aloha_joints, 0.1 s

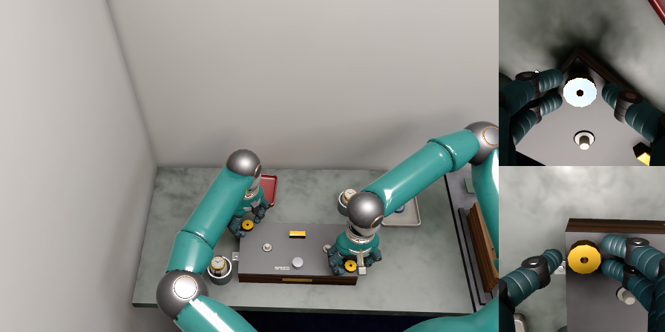R joints 140 51 -79 120 111 -85 33, 375 -19 871, 0 0 -100, 42 91 0, 33, tips 0 -26 146, 12 25 146, -12 25 147. L joints 135 59 -88 84 -72 90 -29, 585 143 872, 0 0 -100, 14 -99 0, 33, tips 0 26 145, 12 -24 146, -12 -25 147. Torso joints 293. Base. Camera -27 391 1963, 56 -24 -79, -45 -89 -4
[2.360, 1.034, -1.534, 1.464, -1.265, 1.579, -0.507, 0.26, 0.000, 0.026, 0.145, 0.012, -0.024, 0.146, -0.012, -0.025, 0.147, 2.442, 0.898, -1.386, 2.100, 1.946, -1.490, 0.584, 0.26, 0.000, -0.026, 0.146, 0.012, 0.025, 0.146, -0.012, 0.025, 0.147, 0.293, 0.000, 0.000, 0.000]

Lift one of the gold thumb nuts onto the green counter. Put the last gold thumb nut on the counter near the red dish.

[2.322, 1.035, -1.476, 1.469, -1.297, 1.607, -1.028, 0.27, 0.000, 0.026, 0.145, 0.012, -0.024, 0.146, -0.012, -0.025, 0.147, 2.489, 0.905, -1.443, 2.100, 1.966, -1.446, 1.098, 0.26, 0.000, -0.026, 0.146, 0.012, 0.025, 0.146, -0.012, 0.025, 0.147, 0.293, 0.000, 0.000, 0.000]
